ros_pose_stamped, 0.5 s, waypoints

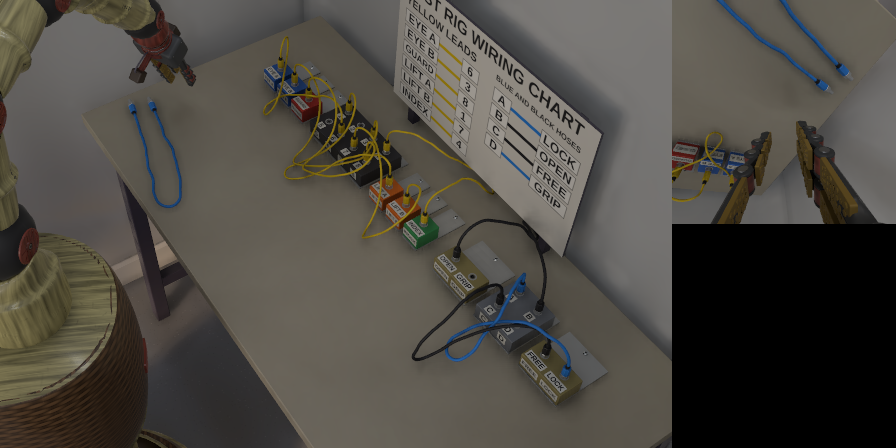R 318 634 137, 18 40 -90, -80 59 10, 33. Base. Camera 378 -916 1502, 11 62 -78, 99 -17 1
pose: {position: {x: 0.3178, y: 0.6341, z: 0.1365}, orientation: {x: -0.428, y: 0.875, z: 0.142, w: 0.174}}
gripper: {position: 0.0328}
base: {forward: 0.0000, left: 0.0000, turn_left: 0.000}

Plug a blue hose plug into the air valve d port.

pose: {position: {x: 0.2750, y: 0.6584, z: 0.1152}, orientation: {x: -0.659, y: 0.740, z: 0.068, w: 0.117}}
base: {forward: -0.0001, left: 0.0000, turn_left: 0.000}
